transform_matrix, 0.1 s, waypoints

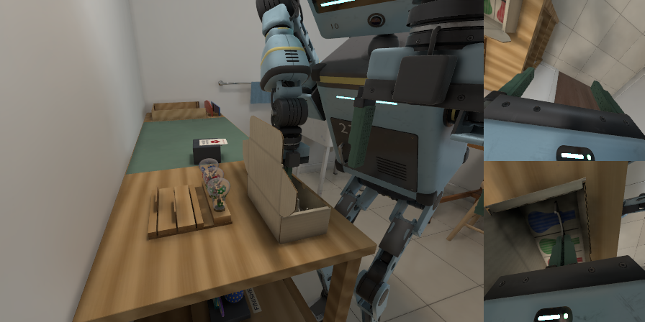R 391 -57 59, 0 0 -100, -96 28 0, 3. L 540 277 268, 0 0 -100, 0 100 0, 110. Base. Camera 809 366 375, -51 -77 -38, -84 55 0
right matrix: -0.277 -0.961 0.000 0.391 -0.961 0.277 -0.002 -0.057 0.002 0.000 -1.000 0.059; gripper: 0.003
left matrix: -1.000 0.000 0.001 0.540 0.000 1.000 -0.001 0.277 -0.001 -0.001 -1.000 0.268; gripper: 0.110
base: 0.000 0.000 0.000

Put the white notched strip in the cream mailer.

right matrix: -0.277 -0.961 0.002 0.395 -0.961 0.277 0.008 -0.059 -0.008 0.000 -1.000 0.041; gripper: 0.004
left matrix: -1.000 0.000 -0.001 0.540 0.000 1.000 0.000 0.277 0.001 0.000 -1.000 0.268
base: -0.001 0.000 0.000
